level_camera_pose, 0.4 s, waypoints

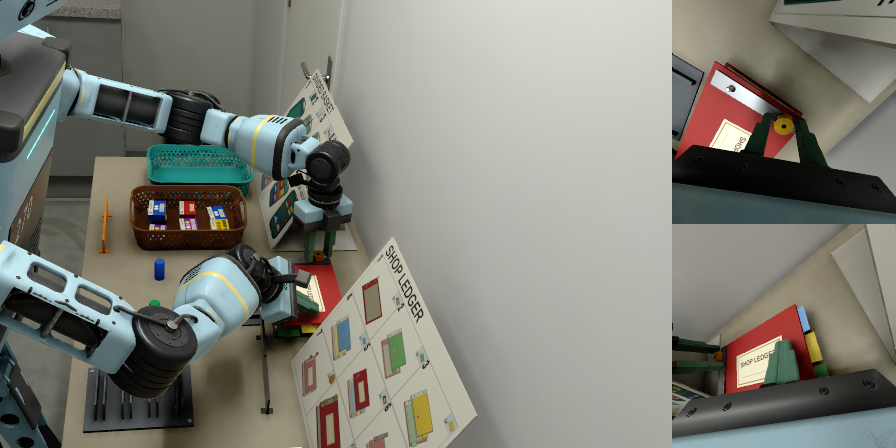R 52 915 1255, 65 62 43, 14 46 -88, 0. L 62 910 1441, 1 100 0, 85 0 53, 35. Base. Camera 965, 5 50 86, 99 -11 0
R513729564565562543514546412000 L516728610501600500585500553035 B500500500

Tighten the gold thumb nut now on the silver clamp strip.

L516728610500600500597500526000
